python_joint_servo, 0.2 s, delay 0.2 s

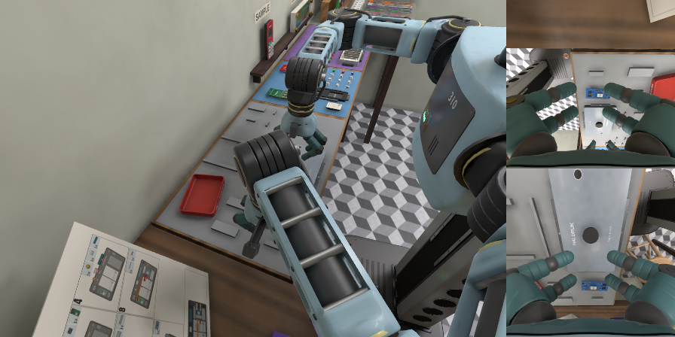R joints 88 26 -87 111 -91 89 92, 387 -16 89, 1 5 -100, -99 12 0, 38, tips 19 -27 111, 19 27 112, -19 27 112, -19 -27 111. L joints 86 74 -77 125 -80 93 45, 380 247 131, -2 -14 -99, 99 -12 0, 31, tips 19 23 110, 19 -24 111, -19 -24 111, -19 24 111. Torso joints 618. Base. Camera 318 499 586, 24 -64 -73, -95 -30 -5
right.servo_j([1.535, 0.447, -1.519, 1.934, -1.592, 1.562, 1.606])
right.gripper.move(0.038)
right.move_thumb(0.019, -0.027, 0.111)
right.move_index(0.019, 0.027, 0.112)
right.move_middle(-0.019, 0.027, 0.112)
right.move_ring(-0.019, -0.027, 0.111)
left.servo_j([1.504, 1.297, -1.341, 2.187, -1.391, 1.620, 0.780])
left.gripper.move(0.031)
left.move_thumb(0.019, 0.023, 0.110)
left.move_index(0.019, -0.024, 0.111)
left.move_middle(-0.019, -0.024, 0.111)
left.move_ring(-0.019, 0.024, 0.111)
torso.move(0.618)
base.move(0.000, 0.000, 0.000)

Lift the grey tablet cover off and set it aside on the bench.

right.servo_j([1.455, 0.441, -1.597, 1.925, -1.700, 1.482, 1.607])
right.move_thumb(0.019, -0.027, 0.112)
right.move_index(0.019, 0.028, 0.112)
right.move_middle(-0.019, 0.028, 0.112)
right.move_ring(-0.019, -0.027, 0.112)
left.gripper.move(0.018)
left.move_thumb(0.019, 0.015, 0.108)
left.move_index(0.019, -0.015, 0.107)
left.move_middle(-0.019, -0.015, 0.107)
left.move_ring(-0.019, 0.015, 0.107)
